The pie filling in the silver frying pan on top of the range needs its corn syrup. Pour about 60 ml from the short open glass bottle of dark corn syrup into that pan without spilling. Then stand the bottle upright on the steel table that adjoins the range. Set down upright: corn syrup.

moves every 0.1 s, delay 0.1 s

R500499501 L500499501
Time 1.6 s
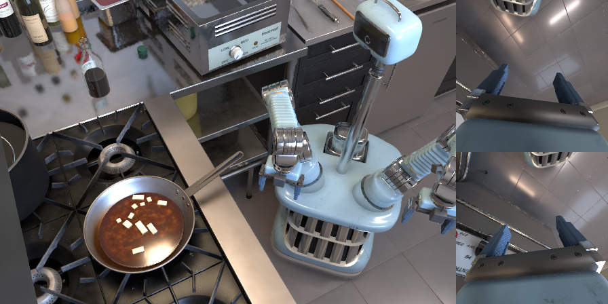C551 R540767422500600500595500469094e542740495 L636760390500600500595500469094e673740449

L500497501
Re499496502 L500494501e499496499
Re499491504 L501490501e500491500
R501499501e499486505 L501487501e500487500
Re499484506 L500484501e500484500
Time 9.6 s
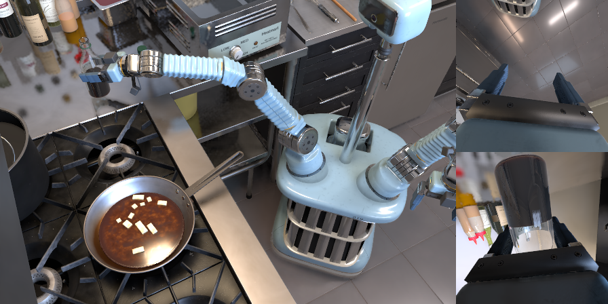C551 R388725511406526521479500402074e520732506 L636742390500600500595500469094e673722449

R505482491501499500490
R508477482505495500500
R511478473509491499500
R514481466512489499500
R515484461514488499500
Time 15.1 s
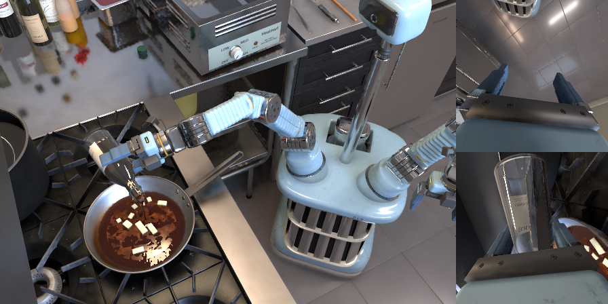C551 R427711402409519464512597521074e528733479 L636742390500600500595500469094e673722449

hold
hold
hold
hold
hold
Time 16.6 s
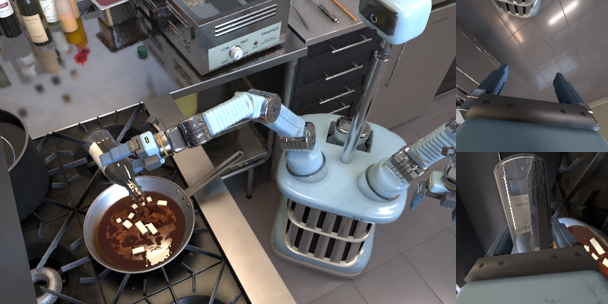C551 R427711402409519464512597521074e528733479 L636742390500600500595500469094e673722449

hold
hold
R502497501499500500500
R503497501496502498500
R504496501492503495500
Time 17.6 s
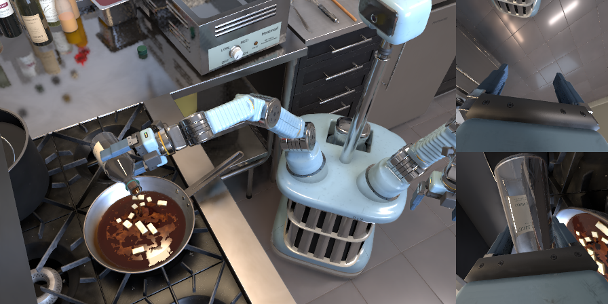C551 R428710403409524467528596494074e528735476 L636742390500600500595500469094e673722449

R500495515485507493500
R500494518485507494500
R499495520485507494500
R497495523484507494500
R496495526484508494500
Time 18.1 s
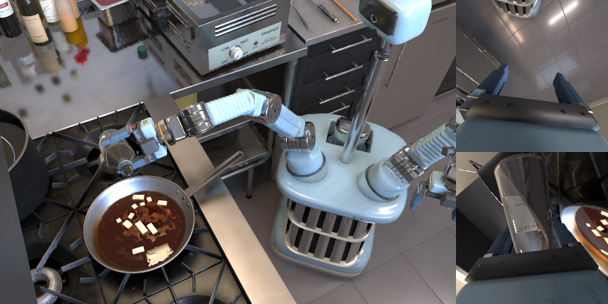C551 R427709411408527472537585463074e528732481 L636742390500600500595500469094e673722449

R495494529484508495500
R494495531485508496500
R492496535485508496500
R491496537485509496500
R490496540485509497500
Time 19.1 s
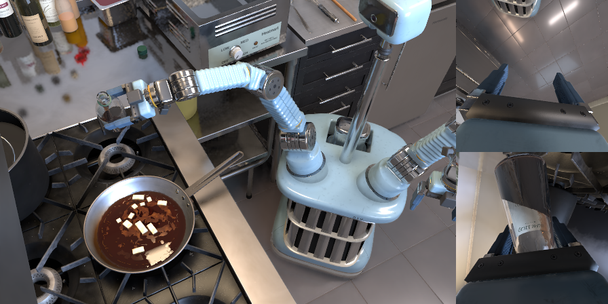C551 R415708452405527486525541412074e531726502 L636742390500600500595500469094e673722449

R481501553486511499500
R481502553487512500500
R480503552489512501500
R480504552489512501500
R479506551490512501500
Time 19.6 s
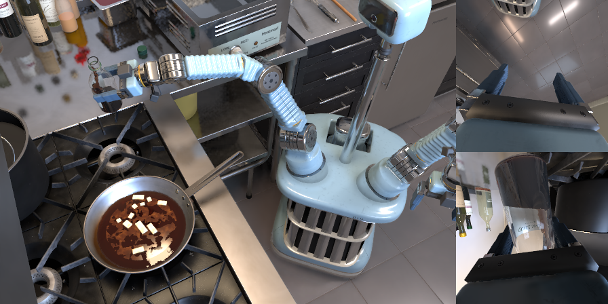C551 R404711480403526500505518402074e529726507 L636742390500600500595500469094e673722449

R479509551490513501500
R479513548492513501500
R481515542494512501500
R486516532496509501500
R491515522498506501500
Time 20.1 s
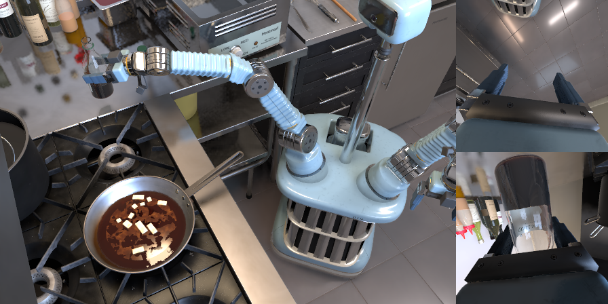C551 R392719504405526517483502402074e523730506 L636742390500600500595500469094e673722449

R496512512
R499509504
R502503501
hold
hold
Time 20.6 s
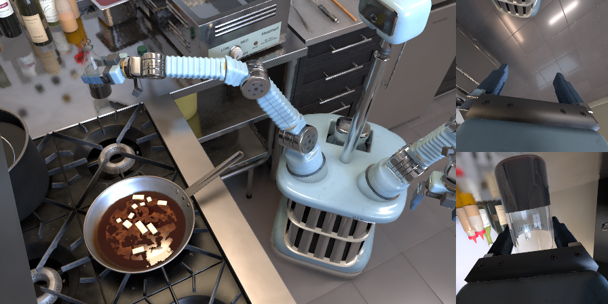C551 R390725509405525521479501402074e523730506 L636742390500600500595500469094e673722449

R501498500
hold
hold
hold
hold
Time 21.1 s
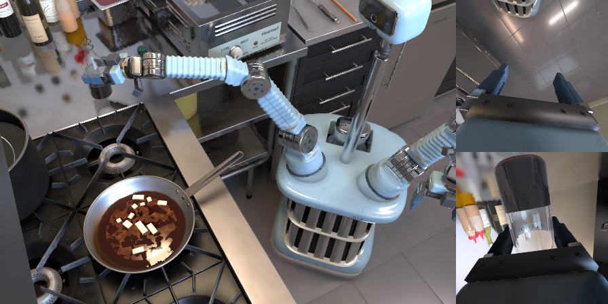C551 R390725509405525520479501402074e523730506 L636742390500600500595500469094e673722449

hold
hold
R501498501500500500500
hold
hold
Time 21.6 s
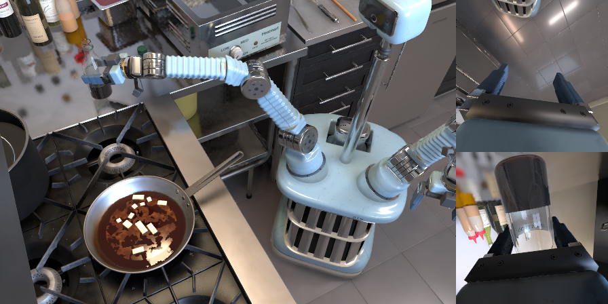C551 R390725509406526520479500402074e523730506 L636742390500600500595500469094e673722449

hold
hold
hold
hold
hold
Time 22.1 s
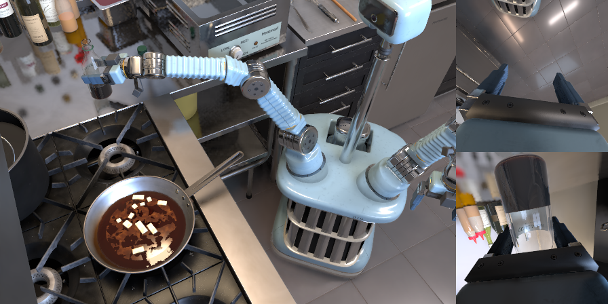C551 R390725509406526520479500402074e523730506 L636742390500600500595500469094e673722449

hold
hold
hold
hold
hold
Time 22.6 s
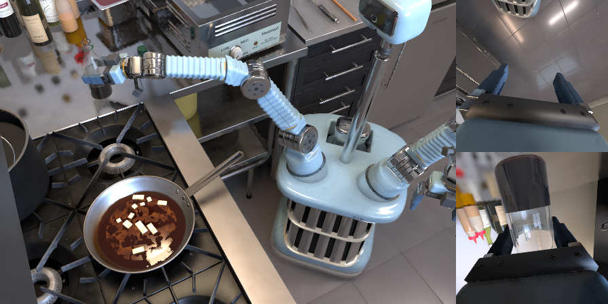C551 R390725509406526520479500402074e523730506 L636742390500600500595500469094e673722449

R501498500499500500520
hold
hold
hold
R505496500
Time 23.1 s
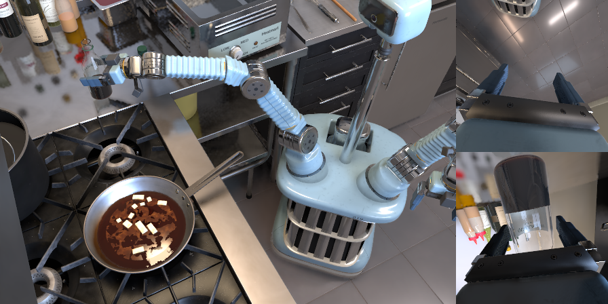C551 R390725509406526520479500402094e523730506 L636742390500600500595500469094e673722449

R514494499
R524491497
R533489494
R537489493
R538488493
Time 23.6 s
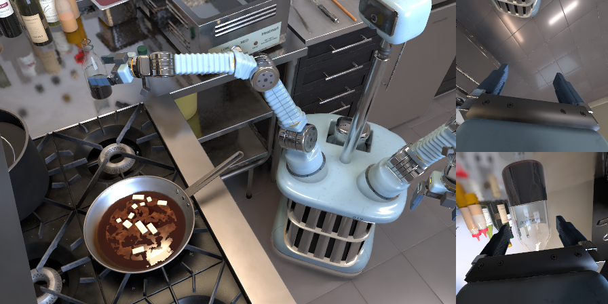C551 R401722506406526520479500402094e533725517 L636742390500600500595500469094e673722449

R533489494
R527490495
R519493497
R510496499
hold
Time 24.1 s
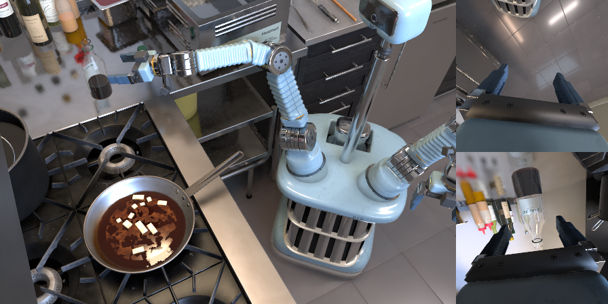C551 R415718504405526520479500402094e540724526 L636742390500600500595500469094e673722449

hold
hold
hold
R501498500
hold
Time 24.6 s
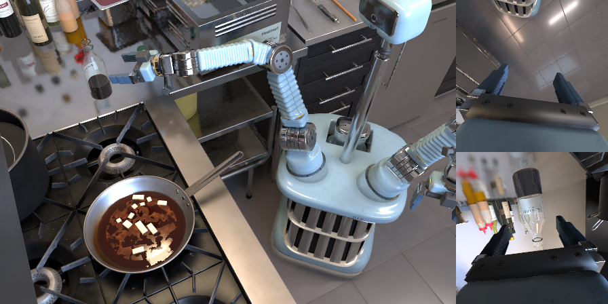C551 R415718504406526520479500402094e540724526 L636742390500600500595500469094e673722449

R501499500
R501499500
hold
hold
hold
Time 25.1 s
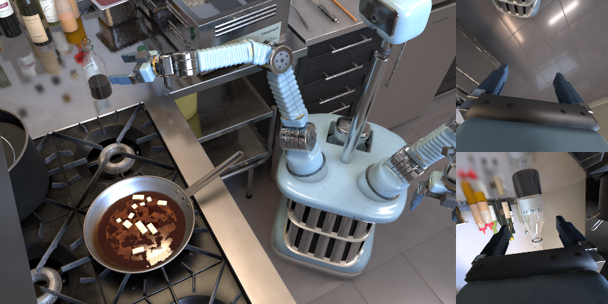C551 R415718503406526520479500402094e539724526 L636742390500600500595500469094e673722449

hold
hold
hold
hold
hold
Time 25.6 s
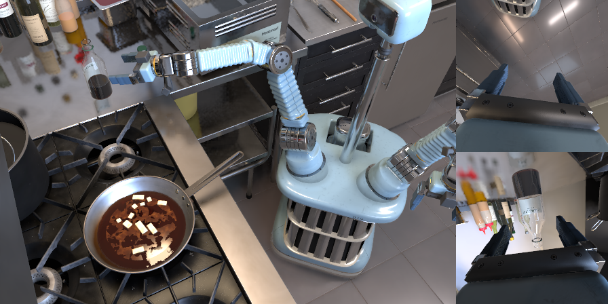C551 R415718503406526520479500402094e540724526 L636742390500600500595500469094e673722449

hold
hold
hold
hold
hold
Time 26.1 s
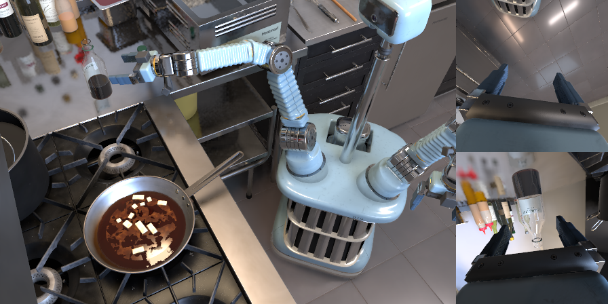C551 R415718503406526520479500402094e539724526 L636742390500600500595500469094e673722449

hold
hold
hold
hold
hold
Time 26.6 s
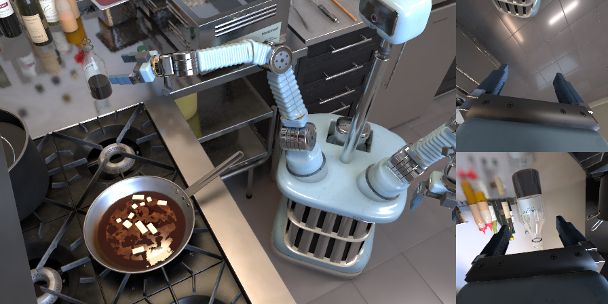C551 R415718503406526520479500402094e539724526 L636742390500600500595500469094e673722449

done
